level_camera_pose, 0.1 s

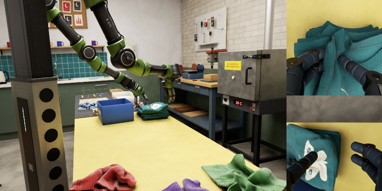R 157 263 1417, 2 92 40, 38 36 -85, 56, tips 0 -37 146, 12 36 147, -12 36 147. L -21 359 1599, 21 98 5, 95 -22 22, 11, tips 0 14 146, 12 -14 147, -12 -14 146. Base. Camera 1227, -1 17 99, 100 4 0
R539566604502592540538536415056t500500500i500500500m500500500 L495590650521598505595478522011t500500500i500500500m500500500 B500500500

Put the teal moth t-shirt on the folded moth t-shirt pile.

R539566604502592540538537415056m500501500 L495588650518598504596481521010i500501500m500501500
